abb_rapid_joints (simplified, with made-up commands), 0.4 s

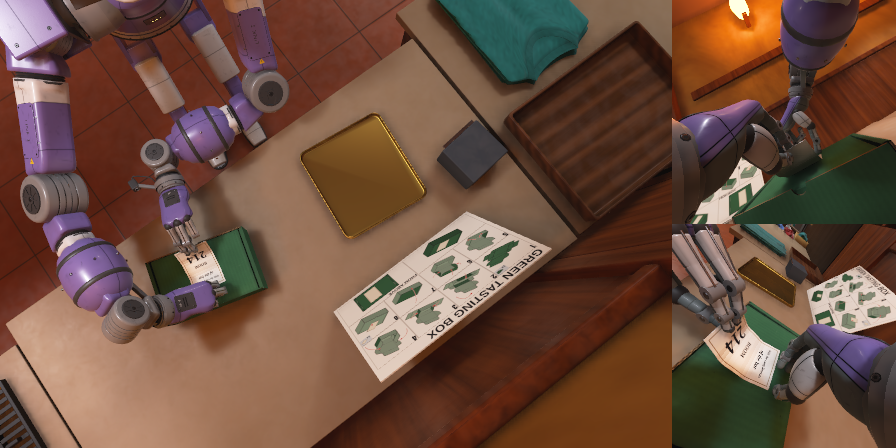R joints 97 34 -47 52 90 -84 -70, 630 -227 91, 0 -1 -100, 21 98 -1, 25, tips 13 25 124, 23 65 125, 6 66 124, -10 41 61. L joints 77 -5 -89 87 -51 -83 90, 527 -201 122, 84 -13 -53, -53 5 -85, 0, tips 15 -36 123, 23 -49 124, 6 -48 125, -10 -41 59. Torso joints 333. Base. Camera 789 25 1179, -13 8 -99, 52 85 0
T_ROB_R: MoveAbsJ [97.0,33.7,-47.0,52.2,90.3,-83.7,-69.5], v10, fine, tool0;
T_ROB_R: g_MoveTo 25.4;
T_ROB_R: Set_thumb [13.4,24.9,123.9];
T_ROB_R: Set_index [22.9,64.8,124.7];
T_ROB_R: Set_middle [6.5,65.8,124.3];
T_ROB_R: Set_ring [-10.1,40.6,61.4];
T_ROB_L: MoveAbsJ [76.8,-5.4,-89.0,86.9,-50.6,-82.9,90.0], v10, fine, tool0;
T_ROB_L: g_MoveTo 0.0;
T_ROB_L: Set_thumb [15.4,-36.4,122.9];
T_ROB_L: Set_index [23.2,-49.4,123.7];
T_ROB_L: Set_middle [6.1,-48.4,124.6];
T_ROB_L: Set_ring [-9.8,-40.9,58.5];
Set_torso [333.2];
Set_base [0.0,0.0,0.0];

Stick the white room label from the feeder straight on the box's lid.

T_ROB_R: MoveAbsJ [96.3,33.3,-46.9,51.4,90.6,-83.3,-70.4], v20, fine, tool0;
T_ROB_R: g_MoveTo 24.0;
T_ROB_R: Set_thumb [15.4,27.6,124.0];
T_ROB_R: Set_index [23.0,66.3,125.1];
T_ROB_R: Set_middle [6.5,67.1,125.4];
T_ROB_R: Set_ring [-10.1,40.5,62.7];
T_ROB_L: MoveAbsJ [80.0,-6.0,-86.4,88.3,-44.5,-82.6,86.6], v80, fine, tool0;
T_ROB_L: Set_thumb [16.4,-43.5,120.9];
T_ROB_L: Set_index [22.4,-46.9,123.6];
T_ROB_L: Set_middle [5.4,-42.9,121.8];
T_ROB_L: Set_ring [-9.8,-42.1,56.2];
Set_base [0.0,-0.1,0.0];
